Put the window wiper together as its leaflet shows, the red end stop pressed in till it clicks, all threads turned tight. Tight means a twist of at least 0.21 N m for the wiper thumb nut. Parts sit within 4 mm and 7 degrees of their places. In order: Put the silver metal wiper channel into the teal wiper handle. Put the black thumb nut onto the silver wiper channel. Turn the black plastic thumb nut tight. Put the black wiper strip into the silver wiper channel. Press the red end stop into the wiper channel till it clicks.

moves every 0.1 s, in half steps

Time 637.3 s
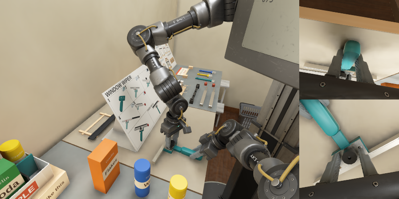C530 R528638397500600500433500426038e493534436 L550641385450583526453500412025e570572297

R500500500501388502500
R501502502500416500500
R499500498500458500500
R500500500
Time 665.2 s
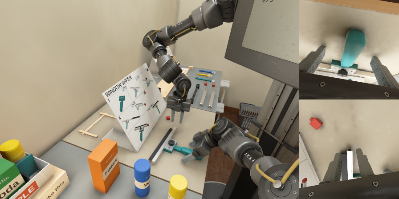C530 R537631430500600497597500475030e507545483 L544641389450583527452500412094e572573299

R486498507496462501500 L452498527
R486500507496462501500 L450498528
R487500506497460503500 L450498526
R487502506497460503500 L453500525
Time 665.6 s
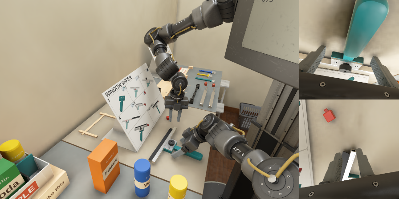C530 R534631432499600495600501503030e509543488 L533641394451583527452500412094e572575305

R486504507497460503500e516498528 L457500523
R486504507498462505500 L465498516
R488504508498460505500 L475498513498500501460
R487504506498460505500 L486498507498500501460
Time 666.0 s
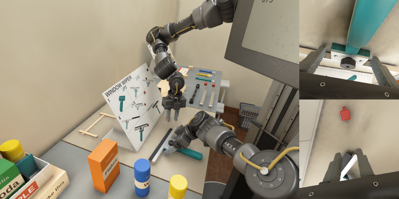C530 R531632434498600493595504530030e511542493 L527641398450583527453500412094e570575310

R488504508498460505500 L495500504500500500460
R488504508498460505500
R488504508498460505500 L501500497500500500460
R487506506498462507500 L502500499501500502490
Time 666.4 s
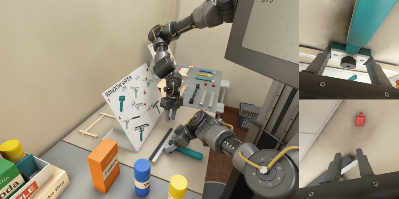C530 R529633435497600491583508556030e514541498 L527641398450583527453500412071e570575311

R490506508498462507500 L500500500501500502490
R490504508498462507500 L500500500500500500490
R491502510499462509500
R491502510499462511500
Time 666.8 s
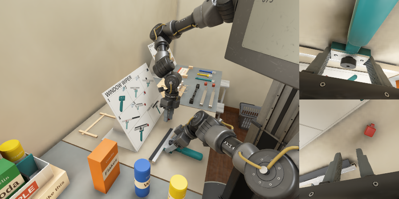C530 R527634437495599489567512573030e516540501 L527641398450583527452500412071e570575311

R492502509501460510500
R495502510501460510500e506490511
R495502510503462509500
R495500510503462509500
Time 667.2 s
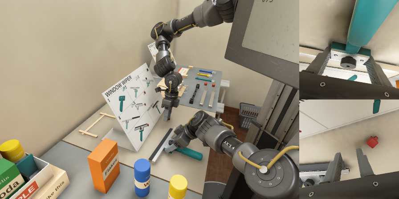C530 R526635439491599488540514590030e517538504 L527641398450583527452500412071e570575311

R495498510504462511500
R498498511504462511500
R499498511504464511500
R499496511505464513500
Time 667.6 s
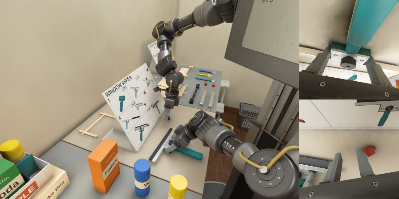C530 R525634441487598488517514598030e520537507 L527641398450583527453500412071e570575311

R499494511506462513500
R502494512508462512500
R502492512508462512500
R504492511508464512500
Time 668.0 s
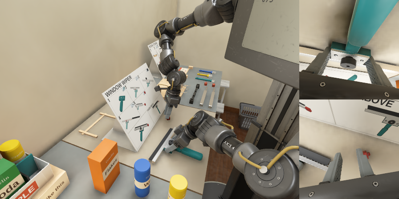C530 R525633444481598489486508599030e522536509 L527641398450583527452500412071e570575311

R503492509510464511500
R505492509510464509500
R505490509510462509500
R506490511510462509500
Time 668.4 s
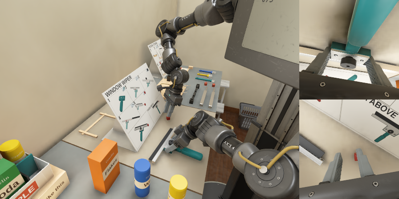C530 R526631446477597490461500592030e524535512 L527641398450583527452500412071e570575311

R505490509511464509500
R503492509511464509500
R503492508511462509500
R504492507513462506500e501494504
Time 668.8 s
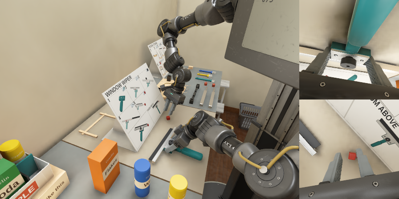C530 R527630447474596492441491580030e526535514 L527641398450583527452500412071e570575311

R504490505513464506500e494492502
R504490505512464504500
R504492507512462504500
R504492505512462504500
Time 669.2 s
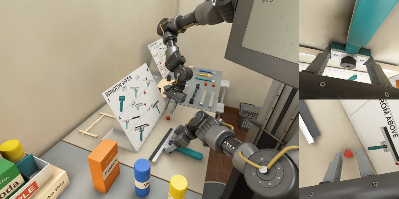C530 R528628449472596493421481558030e526533514 L527641398450583527452500412071e570575311

R503494508512462504500
R502494506512462504500
R504496505511464502500
R503496503511464502500
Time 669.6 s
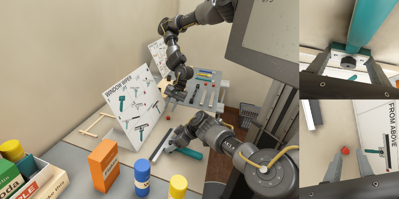C530 R529627450472596494409476533030e527533515 L527641398450583527453500412071e570575311

R501496504511462502500
R504498505511462502500
R504502505513462502500
R504504505511466502500
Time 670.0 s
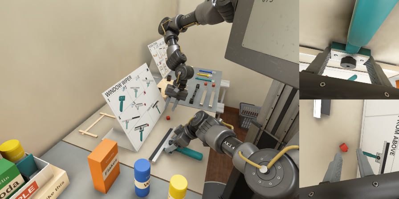C530 R529627451472596494404472506030e528532516 L527641398450583527453500412071e570575311

R501506504509468501500
R501512504508474499500
R501514502506478500500
R501520502504484501500
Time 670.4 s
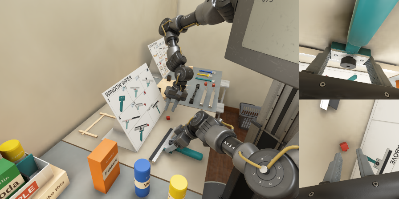C530 R529629451473596495405473487030e529533516 L527641398450582527453500412071e570575311

R501522502504490501500
R500516500503494501500
hold
hold
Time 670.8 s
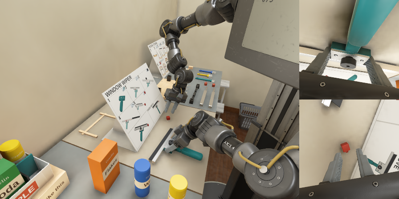C530 R529632452473596495405472483030e530535516 L527641398450583527452500412071e570575311

hold
hold
R500518494500492500500
R501536489500484500500
R500542494500486500500
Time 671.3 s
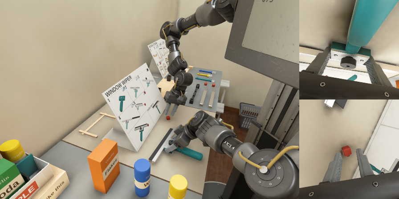C530 R529637450473596493407472476030e530537515 L527641398450583527453500412071e570575311

R501536497e499516490
R502526499e497512491
R499516498
hold
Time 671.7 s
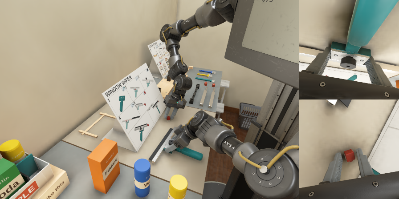C530 R529641450473596493407472475030e530540514 L527641398450583527452500412071e570575311

R500502500
hold
R500500500500500500470
hold
hold
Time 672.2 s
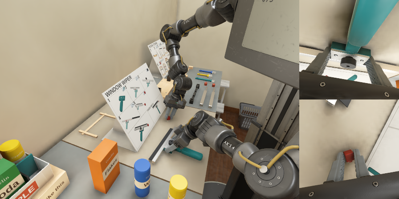C530 R529642450473596493407472475020e530540514 L527641398450583527452500412071e570575311

hold
hold
hold
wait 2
R500484500
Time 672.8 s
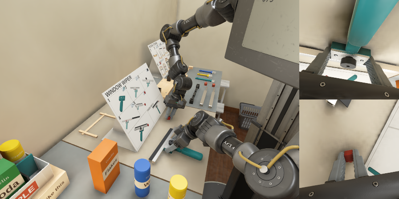C530 R529641450473596493407472475017e530540514 L527641398450583527452500412071e570575311

R500466500
R503456501497512499500
R504458501494524496500
R506470500492534494500
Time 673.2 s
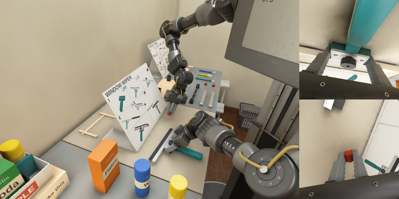C530 R530633450474596493405473486017e530536516 L527641398450583527453500412071e570575311

R507482502492538494500
R508492504492538494500
R507496502492538494500
R508500499492538494500
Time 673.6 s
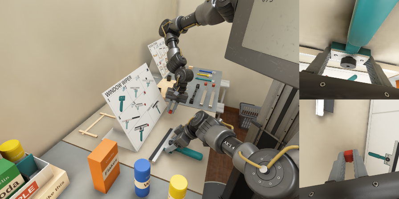C530 R531631451476597494403477511017e529534516 L527641398450582527452500412071e570575311

R508502499494538496500
R509502501494540496500
R507502502492540496500
R509504501492540494500
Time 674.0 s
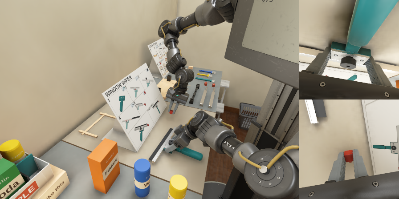C530 R533632451477597495411481541017e528536514 L527641398450583527452500412071e570575311

R509506501494538494500
R508506499494538496500
R508506499494540496500
R508506499492540496500
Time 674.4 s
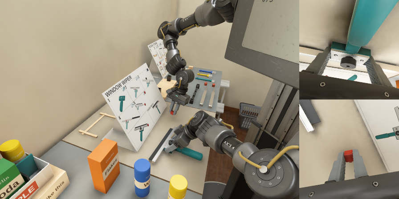C530 R534633451480598497425487565017e527537513 L527641398450583527453500412071e570575311

R506506500492540496500e496504493
R508508499494538496500
R508508499494538496500
R508508497494540496500
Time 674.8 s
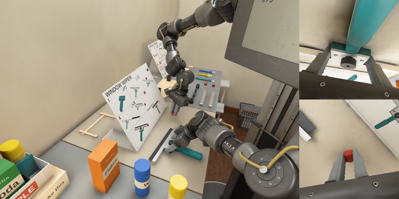C530 R536635451482598498446492584017e526538511 L527641398450583527452500412071e570575311

R508506497494540496500
R509506495494540496500
R509508497494538496500
R509508495494538496500
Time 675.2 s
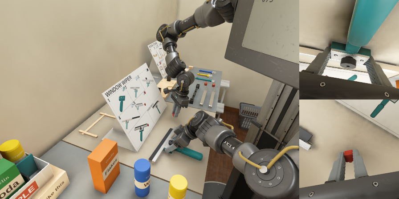C530 R538636450484599498471497596017e525540510 L527641398450582527452500412071e570575311

R509508495494540494500
R508506493496540493500
R508506491496540495500e485510482
R508504487496538495500e483510482
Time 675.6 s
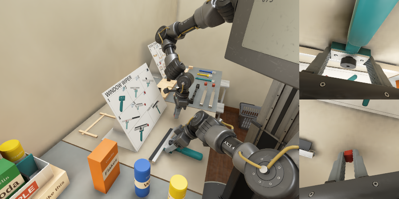C530 R539637448487599499499501600017e524542507 L527641398450583527453500412071e570575311

R508504487496538495500e486510484
R506502487496540493500
R506500485496540493500
R504500486496540495500
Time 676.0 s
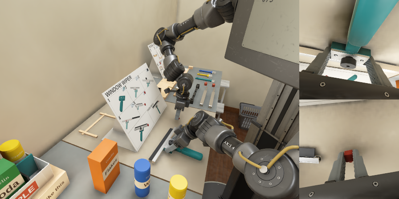C530 R540638446491600498526504596017e521544503 L527641398450583527453500412071e570575311

R506498485496540495500
R504498486496540495500
R502496487498538494500
R502496489499540496500
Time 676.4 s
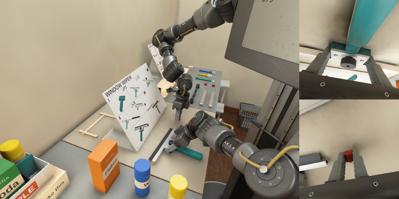C530 R541637443494600498549505587017e519546500 L527641398450583527452500412071e570575311

R502496489499540496500
R503496490497540497500
R501494491497540497500
R502494493499540496500
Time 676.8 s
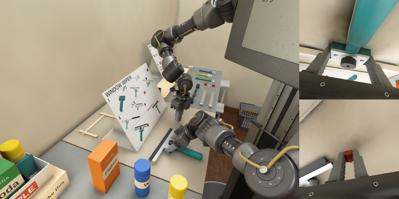C530 R541636441496600498574505567017e518547498 L527641398450583527453500412071e570575311

R501494491499540496500e485500482
R502496493499540498500
R500496494499540498500
R500496494501540497500
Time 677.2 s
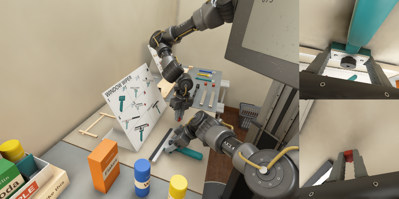C530 R541635440497600499590503543017e516547495 L527641398450583527453500412071e570575311

R500496494501540497500
R500496494499538498500
R501498496499540498500
R501498496499540498500
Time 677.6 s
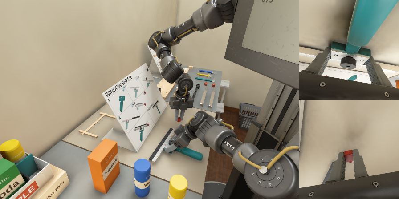C530 R541635439498600499599502516017e515548493 L527641398450583527452500412071e570575311

R500500494499540498500
R500500494499540498500
R500502494501540497500
R500502494501540497500
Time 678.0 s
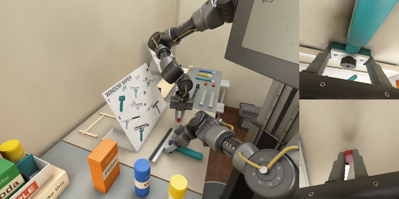C530 R541635437499600500599501488017e514548491 L527641398450582527453500412071e570575311

R497504492501540497500
R498508494500536500500
R498512494500534500500
R500514494500528500500
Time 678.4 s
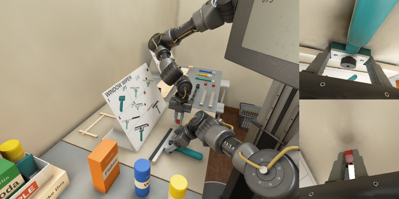C530 R541636436500600500594500466017e514550490 L527641398450583527452500412071e570575311

R499516492499524498500
R497522492500518500500e502506493
R496524493500512500500
R496516495
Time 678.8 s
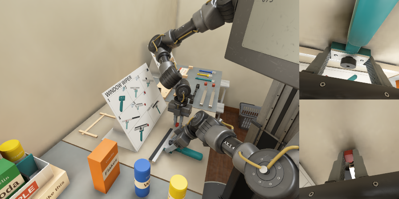C530 R540641435500600500588500453017e515551489 L527641398450582527453500412071e570575311

R499506498
hold
hold
hold
R499500498502500499500
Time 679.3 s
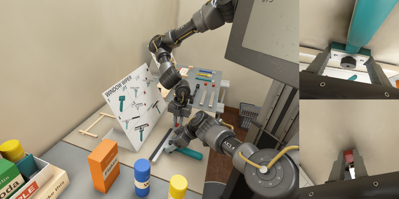C530 R540641434500600500588500453017e515552489 L527641398450583527453500412071e570575311

R498498494
R496498489502502499500
R495498487
R494500489
